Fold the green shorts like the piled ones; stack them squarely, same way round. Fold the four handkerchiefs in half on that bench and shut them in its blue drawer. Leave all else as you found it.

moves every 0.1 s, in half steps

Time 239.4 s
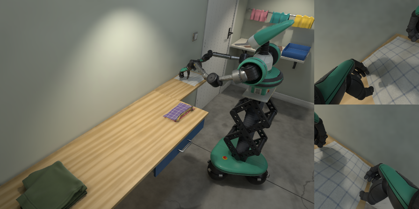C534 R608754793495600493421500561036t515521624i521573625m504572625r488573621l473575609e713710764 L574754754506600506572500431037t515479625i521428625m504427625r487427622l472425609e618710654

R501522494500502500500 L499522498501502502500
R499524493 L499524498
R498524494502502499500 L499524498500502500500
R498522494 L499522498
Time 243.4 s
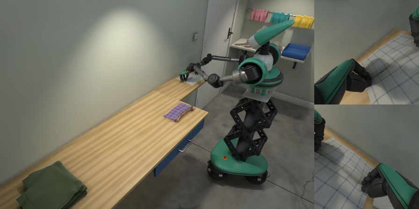C534 R607762792495600494422500562000t515536625i522550626m504549625r487548622l472549610e712713762 L574761754505600507571501430000t515462625i522448626m504447626r487453622l473452609e620712654

Rt501513496i499495498m500500499 L499508498t501481493
Rt501519494i499491497m500499498
R501506502t502519493 Lm501503499
Rm500497499
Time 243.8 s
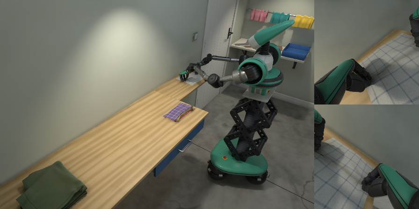C534 R607762791495600494422500562000t515541624i522551626m504551625r488547622l472549610e712713762 L574761754505600506571501430000t515459625i522448626m504449625r487453622l473452609e620712654

R501508502t501516494
L500508500
R500508500
hold
L500508503
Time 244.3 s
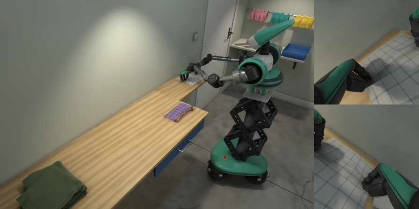C534 R607762791495600494422500562000t515543623i522550626m504551625r488547622l472549610e712713762 L574761754505600506571501430000t515459625i522448626m504449625r487453622l473452609e620712654

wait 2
R500508500 L500506500
hold
R499508498 L500508500
hold
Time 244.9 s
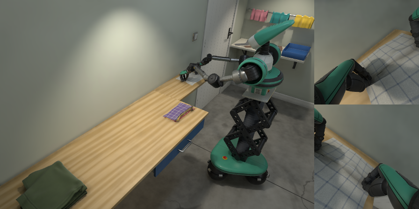C534 R607762791495600494422500562000t514543623i522550626m504551625r488547622l472549610e712713762 L574761754505600506571501430000t515459625i522448626m504449625r487453622l473452609e620712654

hold
hold
L501508502
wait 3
R500506500 L500506500
R500502500 L500504500
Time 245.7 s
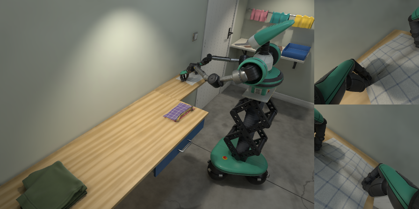C534 R607762791495600494422500562000t514543623i522550626m504551625r488547622l472549610e712713762 L574761754505600506571501430000t515459625i522448626m504449625r487453622l473452609e620712654

R500498500497502500500 L500498500
R498492501m500496498 L500494500
R498486501 L500488500
R499480498 L499484498i498510496
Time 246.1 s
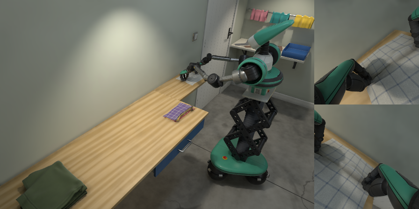C534 R607761791495600493422501563000t514544623i522550626m504551625r488547622l472549610e712713762 L574760754506600506571500430000t514454623i522451625m504449625r487453622l473452609e619711654

R502480499 L499482498499502498500
R502480499 L500482500
R500484500 L501484502t503489496
R500486500 L501486502
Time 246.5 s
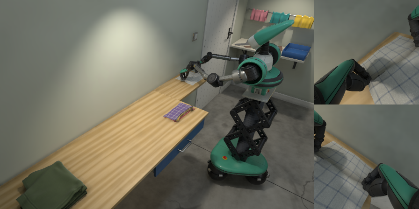C534 R607757791495600493422500563000t514544623i522550626m504551625r488547622l472549610e712712763 L574756754506600505571499429000t513454623i521449626m504448625r487453622l473452609e619710654

R500490500500502500500 L500490500
R500492500 L500492500t503490496i499508497r500496500l500496500
hold
Lt503493498i499506498m500502499
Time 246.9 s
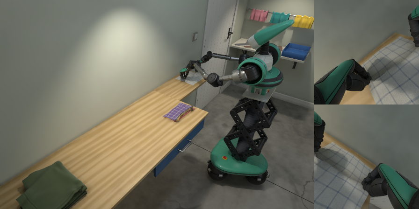C534 R607755791495600493423500564000t514544623i522550625m504551625r488547622l472549610e712711763 L574755754506600505571499429000t513453623i522449626m504448625r487450622l473449609e618710654

Lt502500500i500503499m499500500
Lt501501500i500502499
hold
hold
Lt501499499
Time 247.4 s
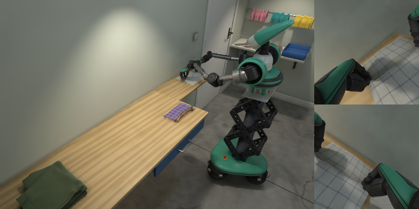C534 R607755791495600493423500564000t514544623i522550625m504551625r488547622l472549610e712711763 L574755754506600505571499429000t513455623i522448626m503448625r487449622l473448609e618710654

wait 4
Lt501499500
Lm501501500
Lt501500500
hold
Lm500501499
Li500501500
hold
Lt500501500i501500500m500499500r500499500l500499500
Lt500508501i501493502m500493501r500493500l499493501
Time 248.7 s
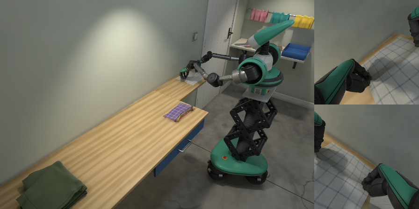C534 R607755791495600493423500564000t514544623i522550625m504551625r488547622l472549610e712712763 L574755754506600505571499429000t513456623i523448626m504448625r487448622l473447609e618710654

Lt500518501i501485501m500488501r500486500l499487501
Lt500521501i500482501m500484500r500483500l500484500
L500500500t501515500i499486499
L502502499t501507500i499493499m500493500l501493499
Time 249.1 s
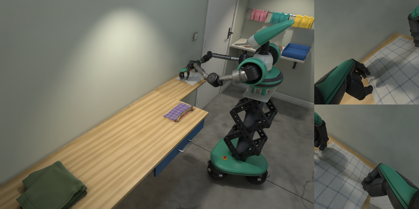C534 R607755791495600493423500564000t514544623i522550625m504551625r488547622l472549610e712712763 L574755754506600505571499429031t514477624i523430627m504432625r487431622l472430610e619710654

Li499498499r500498500l500496499
L502500499501500502500t501500500i499500499m500499500l500498500
L500500500t500499500i499501499
hold
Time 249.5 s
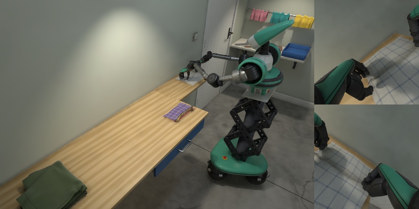C534 R607755791495600493423500564000t514544623i522550625m504551625r488547622l472549610e712712763 L574755754506600506571500429032t515477624i521430626m504430625r487430622l472428609e618711654

L500502500500498500500t500499501
hold
L502500499
hold
hold
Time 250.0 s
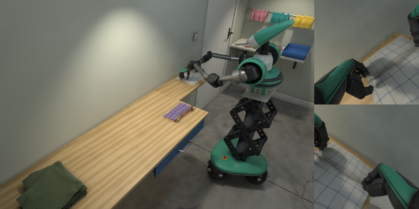C534 R607755791495600493423500564000t514544623i522550625m504551625r488547622l472549610e712712763 L574755754506600506571500430032t515476625i521430625m504430625r487430622l472428609e619711654

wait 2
L500502500
L500504500
L500508500
L502510499
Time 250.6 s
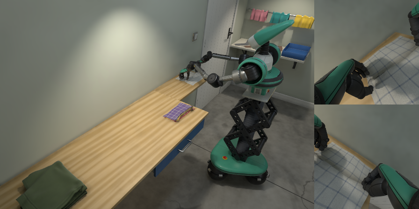C534 R607755791495600493423500564000t514544623i522550625m504551625r488547622l472549610e712712763 L574757754506600506571500430032t515476625i521430625m504430625r487430622l472428609e619711654

L502514499
L502514499
L500514500498500501500
L500512500
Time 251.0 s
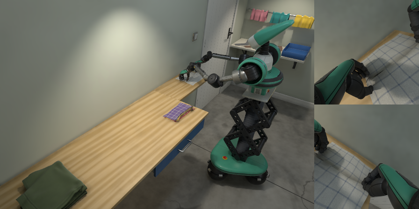C534 R607755791495600493423500564000t514544623i522550625m504551625r488547622l472549610e712712763 L574759754505600506571500430032t515476625i521430625m504430625r487430622l472428609e620712654

L500508500
L502506499
L500502500
hold
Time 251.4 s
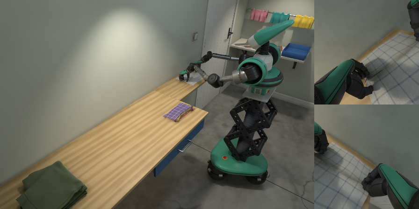C534 R607755791495600493423500564000t514544623i522550625m504551625r488547622l472549610e712712763 L574761754505600505571500430031t515476625i521430625m504430625r487430622l472428609e620712654

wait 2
L502500499
L502504499
L500506500
L500506500
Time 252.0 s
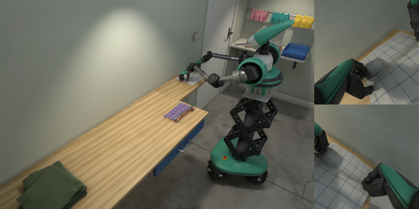C534 R607755791495600493423500564000t514544623i522550625m504551625r488547622l472549610e712711763 L574761754505600506571500430031t515477625i521430625m504430625r487430622l472428609e620712654

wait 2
L499508498t501500499
hold
R500498500 L502508499499500498500
L502506499m501498501
hold
Lt500497500i500502500m500500501r500504500l500504500
Lt500492499i500505499m500501500r500505500l500505500
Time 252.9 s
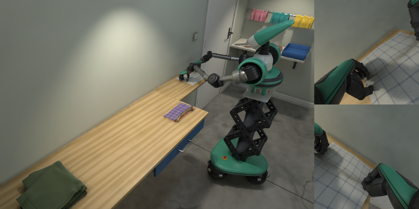C534 R607755791495600493423500564000t514544623i522550625m504551625r488547622l472549610e712711763 L574761754505600505571500430031t515476624i521430625m505431625r487430622l472428609e620712655

Lt501487497i500508498m500503499r500505500l500505500
Lt501488497m500504499r500503500l500503500
R500500500 L502506499i499505499r500503500l500503500
L502506499m500502501
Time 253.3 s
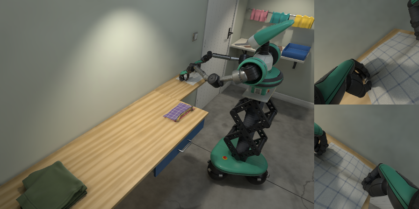C534 R607755791495600493423500564000t514544623i522550625m504551625r488547622l472549610e712711763 L574762754505600505571500430011t516463621i521438623m504435623r487436622l472434609e620712655

Lt500498500i500502500m500502501r500502500l500502500
L502506499t500498500i500502500m500502501r500502500l500502500
Lt500497500i500502500r500502500l500502500
L502508499i500503500m500502501r500503500l500503500
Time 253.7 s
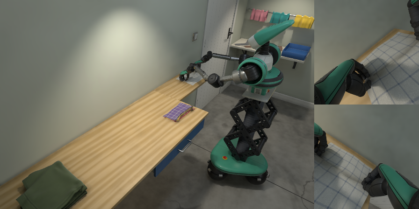C534 R607755791495600493423500564000t514544623i522550625m504551625r488547622l472549610e712711763 L574762754505600505571500430007t517461621i521441623m504437623r487438622l472436609e620712655

Lt500497500
Li500502500m500502501r500502500l500502500
L503508500t500497500i500502500r500502500l500502500
Lt500497499i500503499m500501501r500502500l500502500
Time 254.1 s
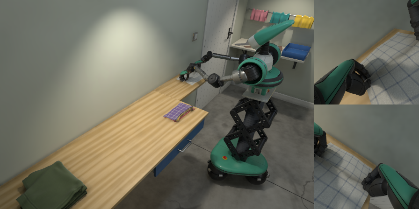C534 R607755791495600493423500564000t514544623i522550625m504551625r488547622l472549610e712711763 L574762754505600505571500430002t517459621i521443624m504441623r487442622l472440609e620712655

Lt500496499i500503499m500501501r500503500l500502500
Li500504499m500502501l501502500
hold
L502506499
Lt500495498i500504499r500501500l500501500
Lm500502500l500501500
Li500505499
Ll500501500
Lt500494498r500501500
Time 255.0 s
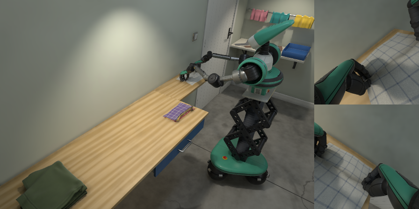C534 R607755791495600493423500564000t514544623i522550625m504551625r488547622l472549610e712711763 L574762755505600505571500430000t517459622i521444624m504443624r487445622l473443609e620712655

L500500500500500500500
L502502499l500501500
L502500499m500502500
L503494497500500497500t500494498i499505498r500501500
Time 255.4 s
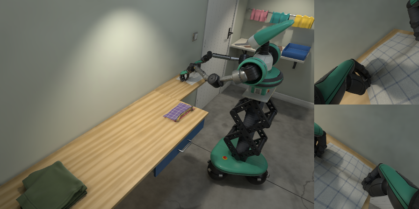C534 R607755791495600493423500564000t514544623i522550625m504551625r488547622l472549610e712712763 L574761754505600505571500430000t517458622i521444625m504444624r487446622l472444609e620712655

L502488499
L500482500l500501500
L500480500t500494498i500506498
L502480499
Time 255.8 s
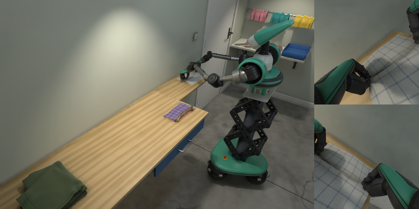C534 R607755791495600493423500564000t514544623i522550625m503551625r488547622l472549610e712711763 L575758754506600506571500430000t516458622i521444625m504445624r487447622l472445609e620711654

L500482497m500501500
L499484498t500493498
L500486500r500501500
L501490502
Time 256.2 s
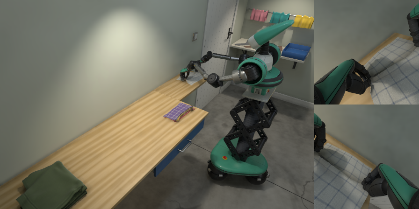C534 R607755791495600493423500564000t514544623i522550625m503551625r488547622l472549610e712711763 L575755754506600506571500430000t516457622i521444625m504445624r487447622l472445609e619711654

L500494500l500501500
Li499507498m500502500
hold
Lr500501500
Lt500492497i500508497m500502499l500501500
hold
R500496500 L502494499
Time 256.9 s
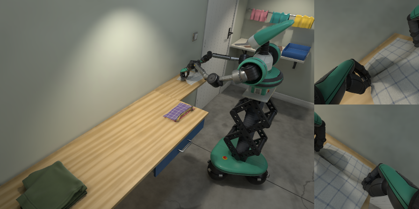C534 R607755791495600493423500564000t514544623i522550625m504551625r488547622l472549610e712711763 L575755754506600506571500430000t516458622i521444625m504446624r487449622l472447609e619711654

R500488500 L502488499
R500476500 L500478500
R500466500500498500500 L501466502
R502458499 L500456500
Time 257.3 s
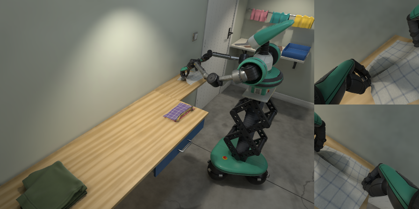C534 R607751791495600493422500563000t514544623i522550625m503551625r488547622l472549610e712710764 L575750754506600506571500430000t516458622i521444625m504446624r487449622l472447609e618710654

R502452499 L500452500
R500450500 L500450500
R500452500 L500452500
R500456500500498500500 L498454501
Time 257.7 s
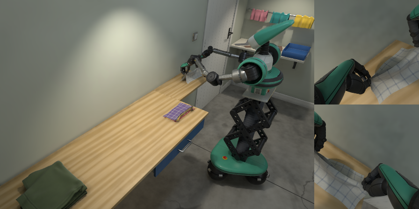C534 R607741791495600493422500563000t514544623i522550625m503551625r488547622l472549610e712707765 L575740754506600506571500430000t516458622i521444625m504446624r487449622l472447609e617707654

R500458500 L498460501
R500462500 L500462500
R500466500 L500466500
R499470498501498502500 L499470498
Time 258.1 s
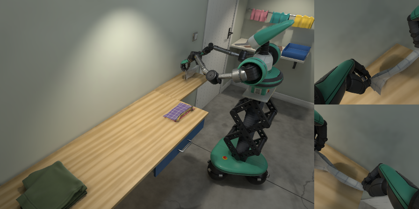C534 R607733791495600493422500562000t514544623i522550625m503551625r488547622l472549610e711705766 L574733754506600506571500430000t516458622i521444625m504446624r487449622l472447609e615704655

R496472498503498503500 L496474498503498503500
R493476495503498503500 L492474494504496505500
R487476490504498505500 L485476489504496505500
R479478487505498506500 L480478483504498505500
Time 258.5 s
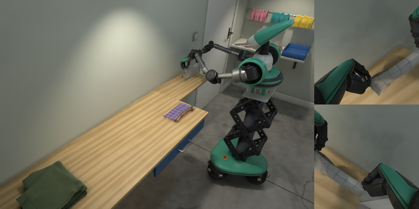C534 R606728791493600495421497561000t514544623i522550625m503551625r488547622l472549610e710704766 L573728753503600508572503431000t516458622i521444625m504446624r487449622l472447609e614703654

R470478483505498506500 L475480479505498506500
R465480480504496505500 L471480477505496506500
R462482477504496505500 L466482474505496503500e484498474
R458484475504498507500 L463484471505496503500e483498473
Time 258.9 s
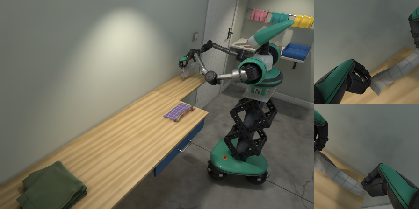C534 R598724787489599498420492559000t514544623i522550625m503551625r488547622l472549610e705702764 L567724749499599511574508433000t516458622i521444625m504446624r487449622l472447609e612704650

R456486475504498507500 L460486468505496506500
R456490472505498506500 L462488469505496506500
R458492475504498505500 L463492471504498505500
R465494480504498505500 L470496476503498503500
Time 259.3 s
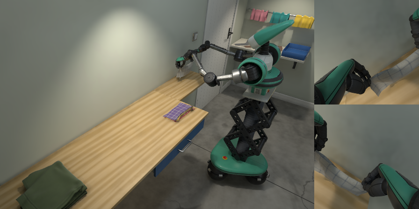C534 R589722781485599501419487558000t514544623i522550625m504551625r488547622l472549610e698701761 L559721743495599515575513435000t516458622i521444625m504446624r487449622l472447609e609704644

R474496485e484490493 L476498481
R484498490 L487498487501498502500
hold
hold
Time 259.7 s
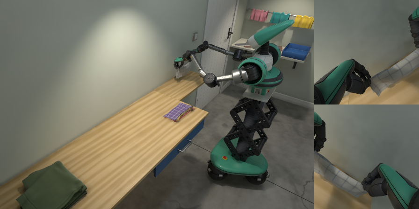C534 R585722779484599502419486557000t514544623i522550625m504551625r488547622l472549610e695700760 L555721740494599516576515436000t516458622i521444625m504446624r487449622l472447609e608704642

hold
hold
hold
hold
B499501500
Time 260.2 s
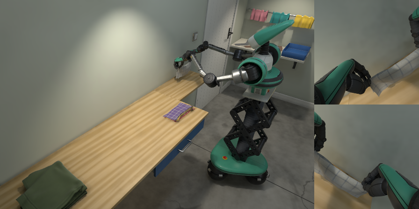C534 R585722779483599502419486557000t514544623i522550625m503551625r488547622l472549610e695700760 L555721740494599516576515436000t516458622i521444625m504446624r487449622l472447609e608704642

B498505500
B496509500
B494514500
B492519500
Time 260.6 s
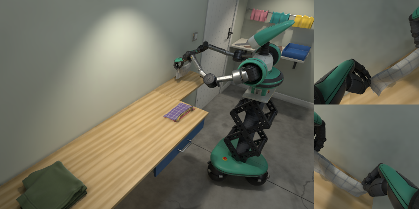C534 R585722777483599501419486557000t514544623i522550625m504551625r488547622l472549610e695700756 L555721738494599515576514436000t516458622i521444625m504446624r487449622l472447609e607704638

B490524500
B488528500
B486533500
B484537500
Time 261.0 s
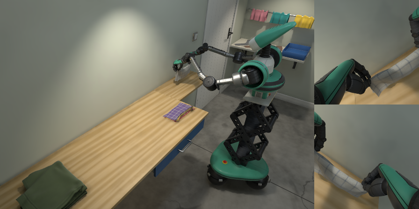C534 R582722766483599501419486557000t514544623i522550625m504551625r488547622l472549610e692700744 L552721727494599515576515436000t516458622i521444625m504446624r487449622l472447609e604704626

B482540500
B481543500
B480546500
B479549500
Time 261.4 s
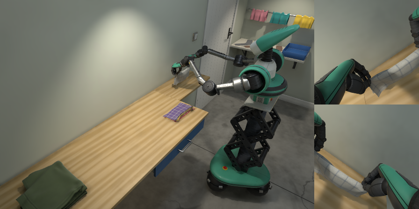C534 R578722748483599501419486557000t514544623i522550625m504551625r488547622l472549610e687700726 L548721708494599515576515436000t516458622i521444625m504446624r487449622l472447609e600704608

B478551500
B477552500
B476554501
B476555501
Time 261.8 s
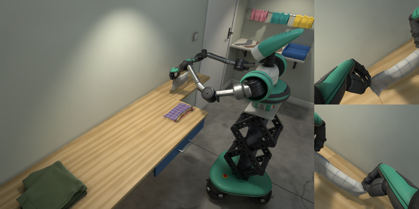C534 R572722722484599501419486557000t514544623i522550625m504551625r488547622l472549610e682700703 L542721683494599515576515436000t516458622i521444625m504446624r487449622l472447609e595704585

B476555500
B476555500
B476555500
B476554500
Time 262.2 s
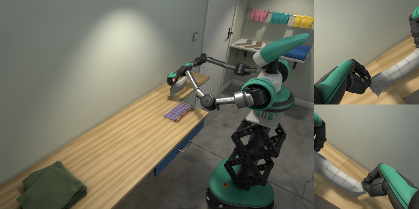C534 R566722697484599502419486557000t514544623i522550625m504551625r488547622l472549610e676700678 L536721658494599516576515436000t516458622i521444625m504446624r487449622l472447609e589704560

B477552500
B478551500
B479548500
B480546500
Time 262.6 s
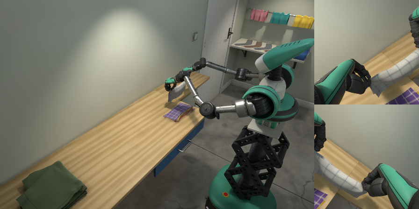C534 R562721677483599502419485557000t514544623i522550625m503551625r488547622l472549610e671700656 L532721638494599516576515436000t516458622i521444625m504446624r487449622l472447609e584704538

B481543501
B483540500
B485535500
B486531500
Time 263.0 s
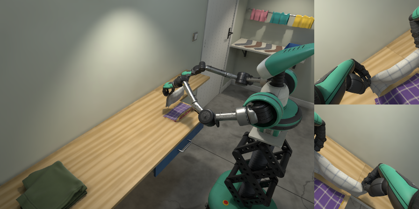C534 R557721657484599502419485557000t514544623i522550625m504551625r488547622l472549610e667700638 L527721617494599516576515436000t516458622i521444625m504446624r487449622l472447609e580704520

B488527500
B490524500
B492519500
B494514500
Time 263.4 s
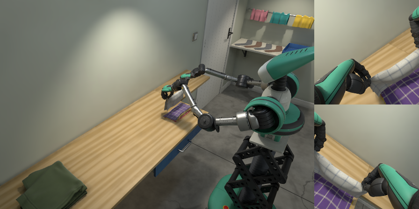C534 R554721646484599502419486557000t514544623i522550625m504551625r488547622l472549610e665700627 L524721607494599516576515436000t516458622i521444625m504446624r487449622l472447609e577704509

B496509500
hold
L501500504
hold
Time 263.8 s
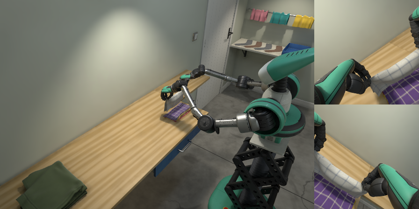C534 R554721644484599502419485557000t514544623i522550625m503551625r488547622l472549610e664700625 L524721604494599516576515436000t516458622i521444625m504446624r487449622l472447609e577704507

hold
hold
hold
hold
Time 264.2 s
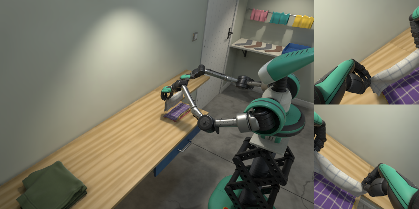C534 R554722644484599502419486557000t514544623i522550625m503551625r488547622l472549610e664700625 L524721605494599516576515436000t516458622i521444625m504446624r487449622l472447609e577704507

hold
hold
hold
hold
